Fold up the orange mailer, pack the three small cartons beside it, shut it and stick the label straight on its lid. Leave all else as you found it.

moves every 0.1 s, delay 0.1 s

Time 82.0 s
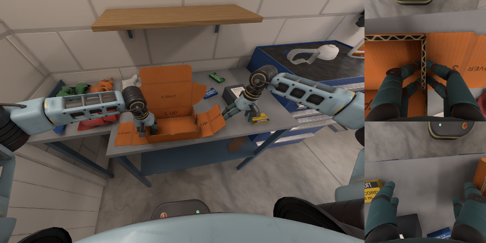C552 R564613345489599500401489488112t519434631i519580624m481566631r481434631e613551283 L459622334499599514400500490000t519504629i519492629m481496630r481508630e398551284 E494552

R481504493519500506500i500494503
R482507493521501501500i500494503
R484508494522502497500i500494503
R485509494521502494500i500494503 L499508499
R487509494520503493500i500494502
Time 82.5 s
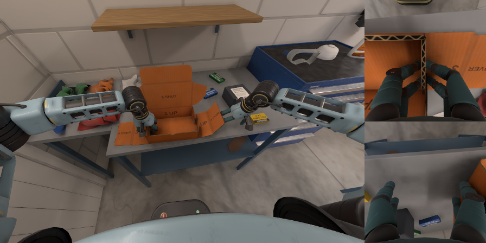C552 R557616343485594529402489485112t519434631i519572629m481566631r481434631e618553274 L459622334499599514400500490000t519504629i519492629m481496630r481508630e398551284 E494552

R489510493518504493500i500495502
R492508495513503495500
R495505497507502497500m500501499
R496500499503499500500
R494496500500497504500
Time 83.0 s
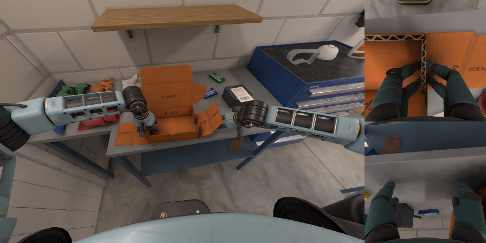C552 R554620342493587549401499488112t519434631i519566631m481565631r481434631e619555273 L459622334499599514400500490000t519504629i519492629m481496630r481508630e398551284 E494552

R491492501499495507500m500502499
R487489502499494510500
R484488502498493512500
R481489502496493513500
R480492502491494511500t500503500i500496501m500496501r500504501
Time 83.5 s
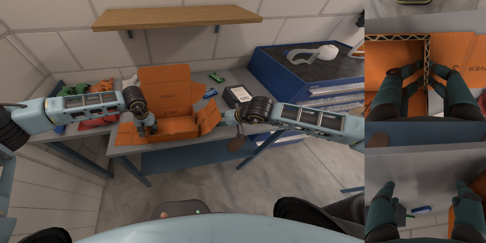C552 R548616342477586546403485480112t519434631i519566631m481565631r481434631e620554271 L459622334499599514400500490000t519504629i519492629m481496630r481508630e398551284 E494552

R481497502486496507500t500508502i500489503m500489503r500512503e490495520
R483500501482497504500t500515504i500477505m500478505r500524505e487497524
R487502500481498502500t500525504i500461503m500464502r500539503e485499525
R489502500481499501500t500522502i500465501m500468500r500534500e485500524
R491502500482500500500t500522499i500466496m500467495r500534495
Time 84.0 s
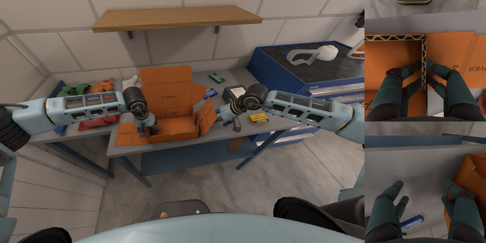C552 R541616342467592523406471480068t519454636i519538636m481537636r481463636e616554279 L459622334499599514400500490000t519504629i519492629m481496630r481508630e399551284 E494552

R490500499484500500500t500511497i500485495m500485495r500515495
R489499499486499501500t500513494i500486491m500488492r500513492
R490499499489499502500t500485497i500529498m500533498r500470499
R491499500492499503500m500541498
R493499501495500503500t500488500i500524501m500526501r500477501
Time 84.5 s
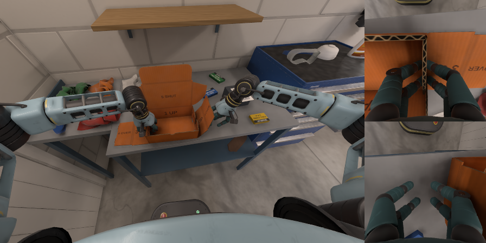C552 R537615342465594502407466487045t519464632i519526631m481527632r481474631e610553287 L459621334499599514400500490000t519504629i519492629m481496630r481508630e399551284 E494552

R493499501496500504500t500502499i500502499m500501499r500498499
R493500501496500504500t500513499i500484498m500480499r500516498
R492503501497500504500t500521496i500469493m500467493r500531493
R491505501497500505500t500518497i500472493m500471493r500528493
R491507501498500507500t500517494i500474489m500474489r500526489
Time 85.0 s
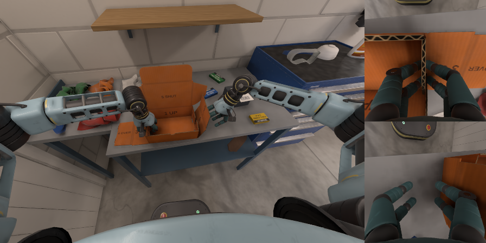C552 R534616342459591496409459489032t519473629i519521629m481521629r481479629e608554289 L459621334499599514400500490000t519504629i519492629m481496630r481508630e399551284 E494552

R490507501499500508500t500505497i500493495m500493495r500507495
R489506501499500508500t500504496i500495495m500495495r500505495
R489504501499500508500t500483496i500526494m500525494r500477495
R490503501499500508500t500493486i500524486m500523485r500481490
R492502501500501506500t500493488i500523485m500523484
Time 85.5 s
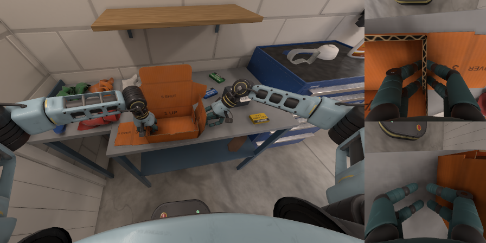C552 R529618343448585493415448490025t519475623i519516620m481517620r481484620e607557290 L459621334499599514400500490000t519504629i519492629m481496630r481508630e399551284 E494552

Rt500500491i500513485m500513485r500493493
Ri500508490m500507490
R499499499500500500500m500511496
Ri500515498m500508505
Ri500517500m500506507
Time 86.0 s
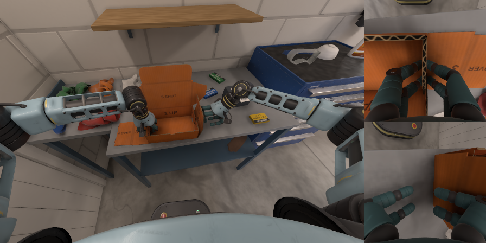C552 R528618343444583494418444490032t519473612i519521604m481521604r481473612e607559289 L459621334499599514400500490000t519504629i519492629m481496630r481508630e399551284 E494552

R499500500i500518501
R499500500500500501500i500520502
R497498499499499508500i500521503
R494495498498499515500i500521502
R493491499498500520500i500521501
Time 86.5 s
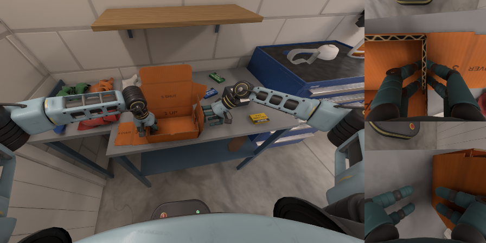C552 R527618342440580492421439490035t519473612i519524608m481527611r481473612e608559289 L459621334499599514400500490000t519504629i519492629m481496630r481508630e399551284 E494552

R492488499498500521500i500520500
R490484499498500520500i500509502
R487482499498500518500i500503501
R482482498i500502501
R478485497500500501500i500501500m500499500r500501500
